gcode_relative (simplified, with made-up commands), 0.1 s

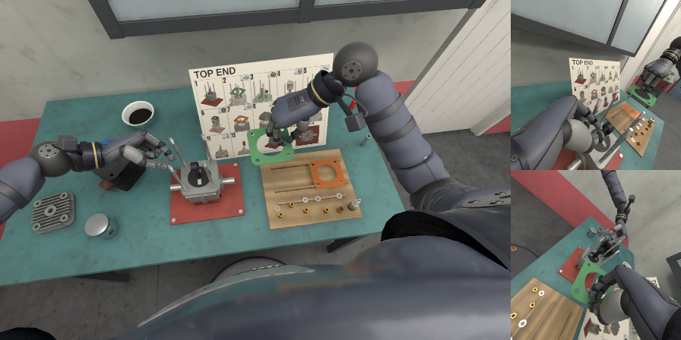R 408 -179 244, 2 -3 -100, 17 99 -3, 3, tips 15 38 123, 22 54 124, 6 58 124, -10 42 56, -22 41 51. L 449 112 210, -45 -70 -56, -84 54 0, 0, tips 15 -37 124, 16 -56 125, 6 -44 74, -10 -40 66, -21 -39 60. Base. Head -16 63. Camera 111 -18 733, 43 -12 -89, -27 -96 0

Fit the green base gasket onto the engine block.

T1 G91 G1 X1.2 Y15.3 Z11.3 A0.3 B0.1 C-0.3 S0.0
T2 G91 G1 X-1.2 Y-1.7 Z-1.5
